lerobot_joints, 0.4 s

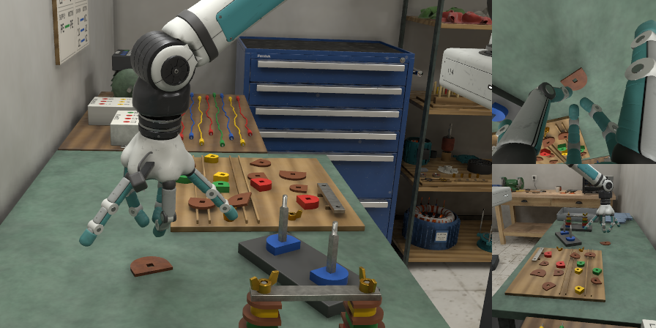R joints -22 67 57 -11 56 94, 723 225 84, 6 -14 -99, 40 -90 16, 20, tips 0 -18 147, 113 -36 129, 11 15 147, -11 15 147, -113 -36 129. Torso joints 763. Base. Camera 671 1071 451, -9 -95 -31, -100 9 4
{"j1.pos": -21.8, "j2.pos": 67.2, "j3.pos": 57.2, "j4.pos": -10.7, "j5.pos": 55.9, "j6.pos": 94.1, "grip.pos": 13, "thumb_x.pos": 0.0, "thumb_y.pos": -18.0, "thumb_z.pos": 146.5, "index_x.pos": 112.9, "index_y.pos": -36.4, "index_z.pos": 129.1, "middle_x.pos": 11.0, "middle_y.pos": 14.7, "middle_z.pos": 147.1, "ring_x.pos": -10.7, "ring_y.pos": 14.7, "ring_z.pos": 146.8, "little_x.pos": -112.6, "little_y.pos": -36.5, "little_z.pos": 129.3, "t1.pos": 762.6, "forward.pos": 0.0, "left.pos": 0.0, "turn_left.pos": 0.0}

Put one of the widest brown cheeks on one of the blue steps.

{"j1.pos": -17.9, "j2.pos": 68.5, "j3.pos": 54.2, "j4.pos": -1.0, "j5.pos": 57.2, "j6.pos": 84.7, "grip.pos": 13, "thumb_x.pos": 0.0, "thumb_y.pos": -18.1, "thumb_z.pos": 146.6, "index_x.pos": 112.9, "index_y.pos": -36.4, "index_z.pos": 129.0, "middle_x.pos": 11.1, "middle_y.pos": 15.3, "middle_z.pos": 147.3, "ring_x.pos": -11.0, "ring_y.pos": 15.2, "ring_z.pos": 146.9, "little_x.pos": -111.8, "little_y.pos": -36.5, "little_z.pos": 130.1, "t1.pos": 762.6, "forward.pos": -0.1, "left.pos": 0.1, "turn_left.pos": 0.0}
